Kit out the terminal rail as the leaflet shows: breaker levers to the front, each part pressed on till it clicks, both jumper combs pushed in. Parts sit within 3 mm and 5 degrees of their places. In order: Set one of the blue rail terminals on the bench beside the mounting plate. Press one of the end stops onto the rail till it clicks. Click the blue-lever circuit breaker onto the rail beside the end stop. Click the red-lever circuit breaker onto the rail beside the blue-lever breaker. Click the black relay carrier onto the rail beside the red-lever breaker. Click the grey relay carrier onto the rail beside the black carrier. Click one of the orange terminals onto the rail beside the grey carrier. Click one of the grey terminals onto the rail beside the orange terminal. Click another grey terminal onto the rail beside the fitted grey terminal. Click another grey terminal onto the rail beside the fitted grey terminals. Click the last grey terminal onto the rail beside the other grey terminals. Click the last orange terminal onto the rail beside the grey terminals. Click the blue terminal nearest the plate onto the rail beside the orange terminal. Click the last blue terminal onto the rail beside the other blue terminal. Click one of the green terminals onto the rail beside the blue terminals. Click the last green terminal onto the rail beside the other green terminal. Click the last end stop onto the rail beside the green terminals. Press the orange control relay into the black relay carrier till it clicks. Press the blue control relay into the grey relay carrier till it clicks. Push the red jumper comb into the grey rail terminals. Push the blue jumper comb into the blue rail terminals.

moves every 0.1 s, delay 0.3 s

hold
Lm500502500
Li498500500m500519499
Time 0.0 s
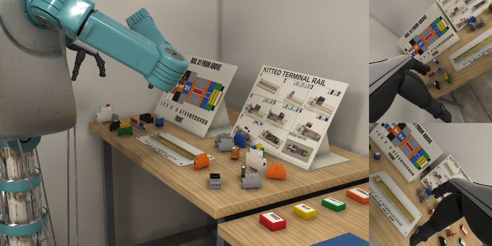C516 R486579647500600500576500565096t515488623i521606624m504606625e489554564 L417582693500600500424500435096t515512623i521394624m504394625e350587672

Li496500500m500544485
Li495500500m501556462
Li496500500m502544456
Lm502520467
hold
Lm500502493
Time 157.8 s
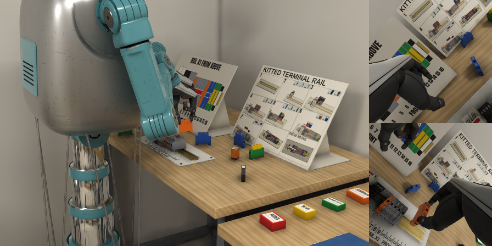C516 R499616664501600500587500550019t515523624i514570625m506544564e482594584 L500614712500600500407500463035t515487625i515419626m507456574e413576737

hold
hold
R501508500
R501516500
R500522500501501501500
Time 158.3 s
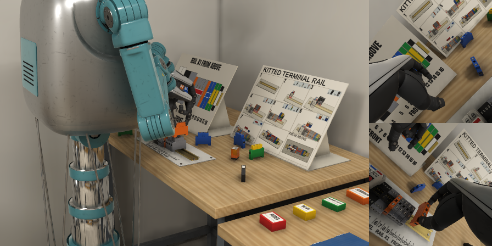C516 R498617665500600501587500550020t515523624i516570625m506545563e482595583 L500614712500600500407500463035t515487625i515419626m507456574e413576737

R500523501
R500518502500500500500
R499512502
R499508502
R499507501
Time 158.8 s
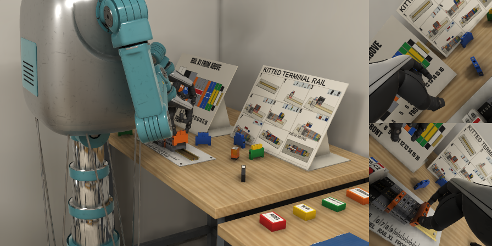C516 R498627665499600501587500549020t515523624i516570625m506545563e480595581 L500614712500600500407500463035t515487625i515419626m507456574e413576737

R499509500
R499510500
R498509500
R498510499499500501500
R498511498498500501500
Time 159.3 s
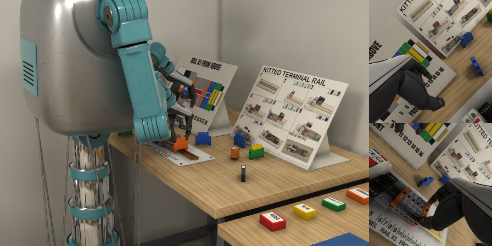C516 R498631666499600501587500549020t514523624i516569625m506545563e479595580 L500614712500600500407500463035t515487625i515419626m507456574e413576737

R498512498
R498514498
R498515497
hold
hold
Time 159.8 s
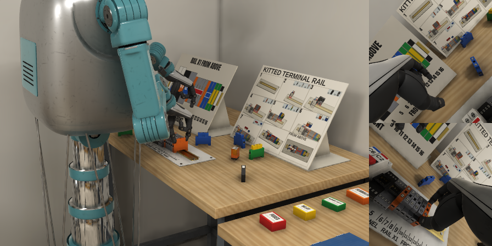C516 R498632666499600501587500548020t514523624i515569625m506545563e478595580 L500614712500600500407500463035t515487625i515419626m507456574e413576737

R499508499t501511498i501489498e503499501
R500502500t500501500i500500501
R501501500t500499500i500501500
R501501500t500499500i500501500
R501500500499500500500t500498500i500502500
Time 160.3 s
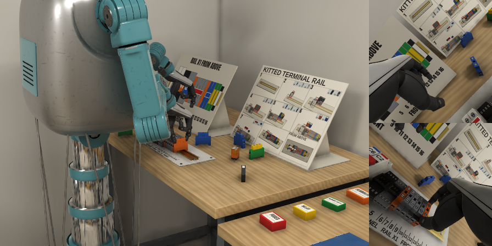C516 R498632666499600500587501549021t514522624i515570625m506545563e479595581 L500614712500600500407500463035t515487625i515419626m507456574e413576737

R500499500t500498500i500503500
R500499500t501493500i500508500m500499504
R500497500t501498500i500503500m500499505
R501487500500499500500t501494500i500506500m500500506
R504478501500496500500i500504500m500500506
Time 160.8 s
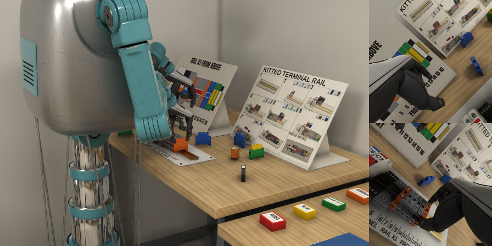C516 R498632666499600499587502549027t514518624i515574625m506545563e480595581 L500614712500600500407500463035t515487625i515419626m507456574e413576737

R515475505500487500500m500500505 L500500500
R527476509500478500500m500499505
R534481511500472500500
R537487512500470500500
R537492512501469500500
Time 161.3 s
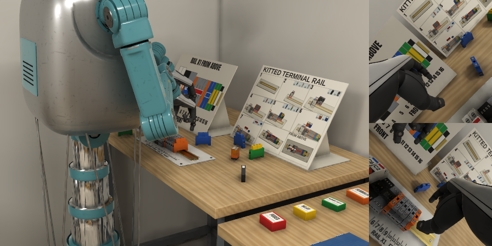C516 R506620668499600499573501568035t515513624i515581625m506544573e488593582 L500614712500600500407500463035t515487625i515419626m507456574e413576737

R537494512501469500500 L501500499
R538496512501469500500 L505500493500503500500
R538498512501469500500 L511500486500507500500
R538501512500469500500 L518501475500512500500
R537502512500469501500 L525503466500517500500
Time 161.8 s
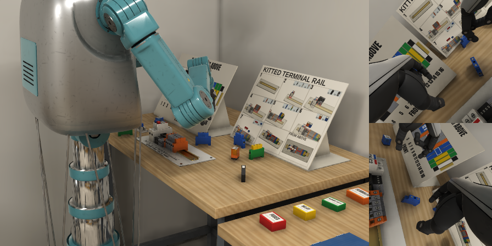C516 R527616675500600499523501597035t515512624i515581625m506544574e510580581 L502614710500600500406500466035t515487625i515419626m507456574e414576736

R536503512501469501500 L528506462500519500500
R535505511501471500500 L528508463500518500500
R529508509501475500500 L522512470500514499500
R522510507501481500500 L514515479499510499500e514500492
R513510504500488499500 L507514489499506500500
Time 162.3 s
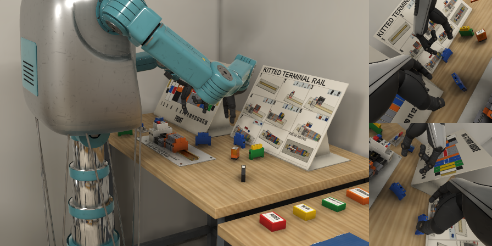C516 R545618681500600500473500596035t515512624i515581625m506544574e523566595 L514616693499600500400500494035t515487625i515419626m507456574e428578730

R507509502500493499500 L503510496
R503506500 L501505498
R501503500
hold
hold
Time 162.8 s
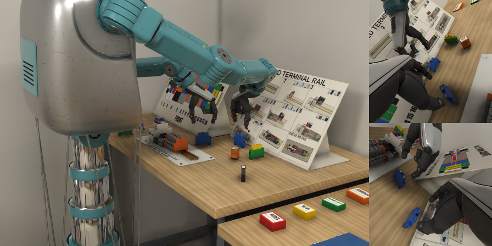C516 R551622683500600501453499588035t515512624i515581625m506544574e522559610 L518622687500600500400500503035t515487625i515419626m507456574e432578727

L500506500t500498500i500502500
L499513500501499500500t500497500i500503500
L499517499501498500500t500490499i500510499m500500498
L500518499500498499500t500499500i500501500m499500500
L500517500t500491499i500509499m500500499
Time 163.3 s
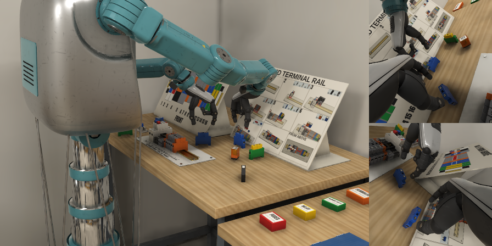C516 R551622683500600501453499588035t515512624i515581625m506544574e522560610 L518625687500600500400500503033t515486625i515420626m507456574e432579726

L500515500t500499500i500501500m500500501
L500509500t500496500i500504500
L500504500t500502500i500499500
Lt501493499i501507499m500500499
Lt501485497i502516497m500500497
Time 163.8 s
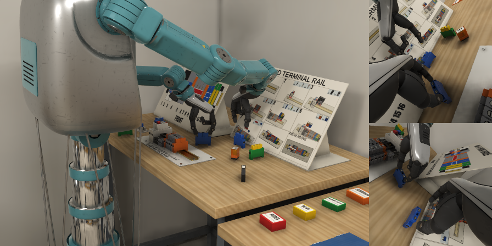C516 R551622683500600501453499588035t515512624i515581625m506544574e522560610 L518633687501600500400501501022t515479624i515427625m506456574e430581723

Lt502478495i503522495
Li502520495m500500497
L500498500t502478494i502521494m500500497
L500490499m500500497
L499480498500499500500t502478494m500500497
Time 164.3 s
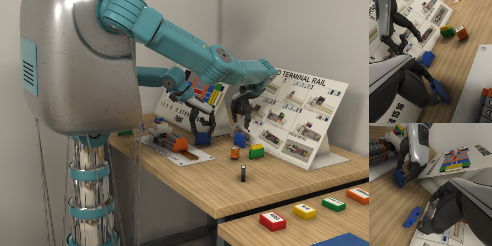C516 R551622683500600501453499588035t515512624i515581625m506544574e522560610 L518633687501600500400501501019t515478624i516430625m506456571e430581723

L494468491500494500500m500500497
L487461483500489501500
L480466473500484501500m500500497
L475475467500480500500e505512473
L473486463500478500500e504515466
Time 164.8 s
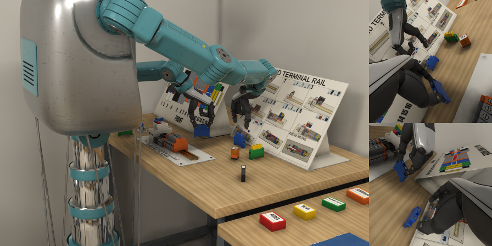C516 R551622683500600501453499588035t515512624i515581625m506544574e522560610 L515620683500600500400500493019t515477624i516430625m506456567e431582722

L473495464500478500500m500499498e502515461
L478503470500482500500
L485508479500488500500
L492509489500493501500
L496508495500497501500
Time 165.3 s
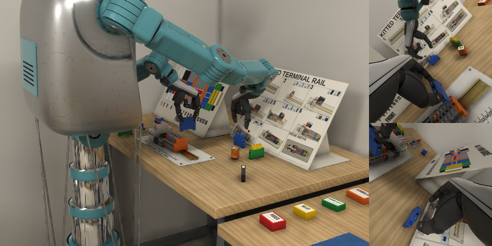C516 R551622683500600501453499588035t515512624i515581625m506544574e522560610 L502614665501600500410501457019t515477624i516430625m506455563e431589706

R500500500 L498505498
L500502499500500500500
hold
hold
L500508501
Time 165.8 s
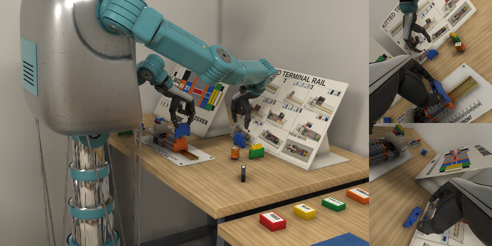C516 R551622683500600501453499588035t515512624i515581625m506544574e522560610 L500617662500600500413500451019t515477624i516430625m506455563e430590702

L500517501501499499500
L499523501
L499524501
L499519502
L499512502
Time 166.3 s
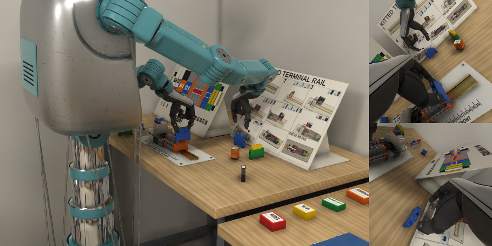C516 R551622683500600501453499588035t515512624i515581625m506544574e522560610 L500623662501600501413501450019t515477624i516430625m506455563e428591701

L499509501
L499508501e500499503
L499508501
L499508502
L498509502500500501500
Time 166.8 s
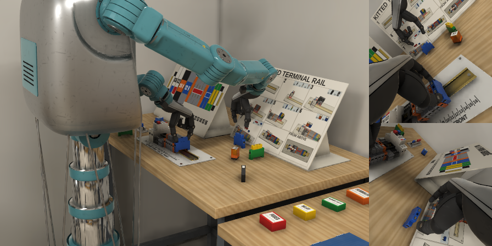C516 R551622683500600501453499588035t515512624i515581625m506544574e522560610 L499631663501600501413501450019t515477624i516430625m506455563e425592702

L497510503
L497512503
L497513503501500502500
L496514503
L496516503
